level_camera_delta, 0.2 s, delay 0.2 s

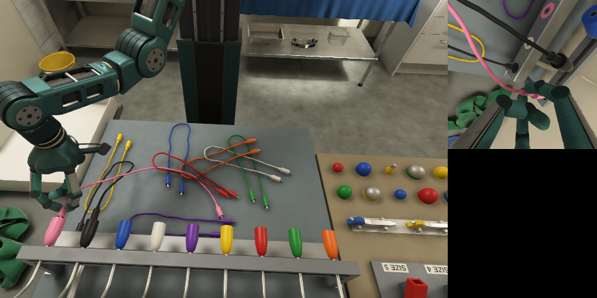R -337 529 246, -2 84 -55, -4 -55 -84, 21, tips 0 30 106, 11 7 149, -12 7 150. Base. Camera 1526, 2 79 61, 100 -3 0

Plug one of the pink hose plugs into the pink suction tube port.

R499500497499500500496t500500500i480488486m521488485 B500500500
